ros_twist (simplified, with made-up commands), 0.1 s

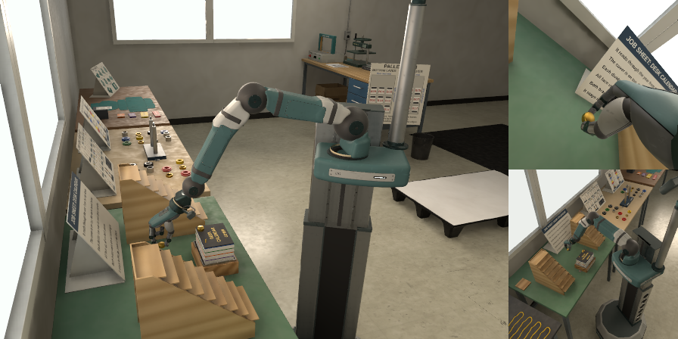R 270 -606 943, 0 -2 -100, 31 -95 1, 8, tips 15 31 124, 15 64 126, 6 44 65. Base. Camera 1455 -83 1750, -91 -16 -38, -18 98 2

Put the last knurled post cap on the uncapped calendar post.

twist: {linear: {x: -0.062, y: 0.169, z: 0.153}, angular: {x: 0.00, y: 0.00, z: 0.00}}
gripper: {position: 0.000}
thumb: {thumb_x: 0.000, thumb_y: 0.000, thumb_z: 0.000}
index: {index_x: 0.000, index_y: 0.000, index_z: 0.000}
middle: {middle_x: 0.000, middle_y: 0.010, middle_z: -0.018}
cmd_vel: {linear: {x: 0.000, y: 0.000}, angular: {z: 0.00}}
